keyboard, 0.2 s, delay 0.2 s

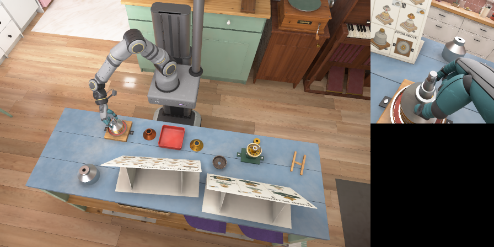R -396 1104 656, 45 88 -13, -30 1 -95, 28, tips 13 11 104, 13 67 105, 5 37 62. Base. Camera 1203, -1 86 51, 100 1 0

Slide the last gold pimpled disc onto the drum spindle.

> a2 r30 thumb 0 -2 0 index 0 1 0
